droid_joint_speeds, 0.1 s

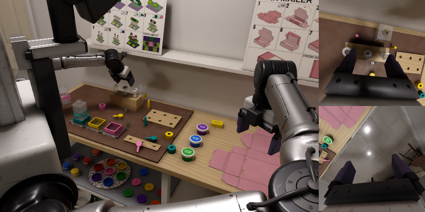R joints 108 36 -94 89 105 -98 54, 560 -187 327, 0 0 -100, 0 -100 0, 94. L joints 85 82 -90 93 66 -64 50, 525 619 171, 44 28 -85, 54 -84 1, 74. Torso joints 341. Base. Camera 70 -513 728, 44 74 -51, 87 -50 1

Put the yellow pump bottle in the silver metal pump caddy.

[0.01, 0.00, 0.00, 0.01, 0.01, -0.01, 0.00, 0.00, 0.04, -0.52, -0.19, -0.71, 0.14, 0.20, -0.14, 0.21, -0.004, 0.000, 0.000, 0.00]
